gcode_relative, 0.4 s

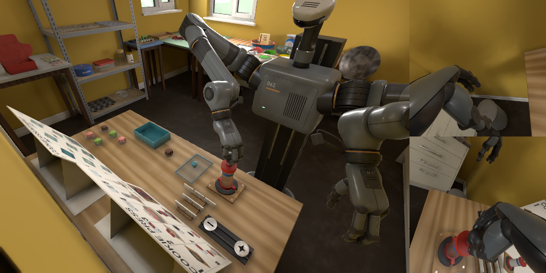R 456 -23 174, -2 -2 -100, 45 89 -2, 28, tips 16 23 123, 25 69 124, 6 68 124, -14 43 56. L 499 317 223, 9 1 -100, -75 -65 -8, 69, tips 17 -4 124, 27 -89 125, 6 -89 125, -13 -40 67. Base. Camera 893 229 647, -60 -51 -62, -66 75 2

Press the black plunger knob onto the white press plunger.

T1 G91 G1 X0.1 Y0.0 Z-5.8 A0.0 B0.0 C0.0 S13.1
T2 G91 G1 X0.0 Y0.0 Z0.0 A0.0 B0.0 C0.0 S68.7
